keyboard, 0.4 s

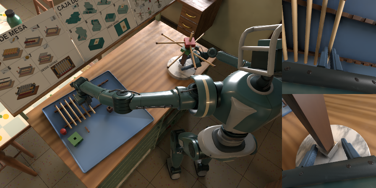R 327 1057 920, -85 52 -6, -7 0 100, 67. L -265 1062 596, 0 100 0, 77 0 64, 9. Base. Camera 1916, 4 84 54, 100 -4 0

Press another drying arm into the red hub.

L> d51 r49 s3 i4 e8 j2 x9
